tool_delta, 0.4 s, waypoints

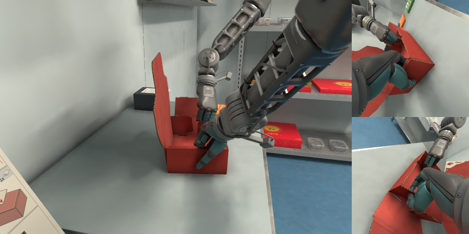R 93 354 839, -19 98 8, 5 9 -100, 0, tips 16 36 106, 20 50 107, 7 45 63, -10 43 56. L 62 362 631, -49 87 2, -4 0 -100, 18, tips 15 -31 124, 23 -66 124, 6 -64 124, -11 -42 52. Base. Camera 1254, 0 35 94, 100 0 0

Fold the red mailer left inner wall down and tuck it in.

R500500500501500500500t505522486i505480483m500500500r500499501 L510501510496501502486t501488497i500501500m500502500r501499504 B500500500
